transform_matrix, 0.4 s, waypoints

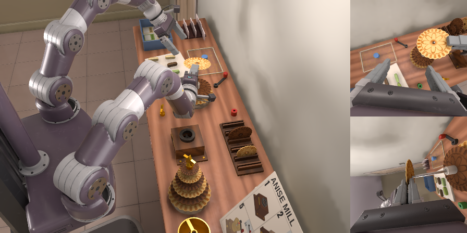R 584 202 206, 61 79 0, 0 1 -100, 8. L 590 357 226, 46 -36 -81, -69 -72 -8, 94. Base. Camera 96 -701 1035, 27 63 -73, 90 -43 -3
right matrix: 0.789 -0.004 0.615 0.584 -0.615 0.009 0.789 0.202 -0.008 -1.000 0.005 0.206; gripper: 0.008
left matrix: 0.552 -0.693 0.464 0.590 -0.600 -0.716 -0.356 0.357 0.579 -0.082 -0.811 0.226; gripper: 0.094
base: 0.000 0.000 0.000

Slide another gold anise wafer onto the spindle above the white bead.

right matrix: 0.789 -0.004 0.615 0.584 -0.615 0.008 0.789 0.203 -0.009 -1.000 0.004 0.199; gripper: 0.009
left matrix: 0.552 -0.693 0.464 0.590 -0.601 -0.716 -0.355 0.357 0.578 -0.082 -0.812 0.226
